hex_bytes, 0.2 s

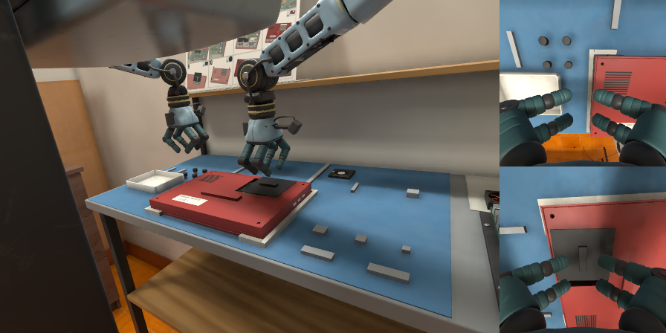R 20 208 590, 0 100 0, -60 0 -80, 31, tips 19 -22 109, 19 25 110, -19 25 110, -19 -24 110. L -195 175 740, 0 100 0, 82 0 -57, 23, tips 19 20 109, 19 -20 109, -19 -20 109, -19 20 109. Base. Camera 1073, -3 30 95, 99 11 0

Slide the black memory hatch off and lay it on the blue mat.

80080181F800800800C4D8008127F980080080080080C7FD800800800800800800800800800C95800800800800800800800800800800800800800800800
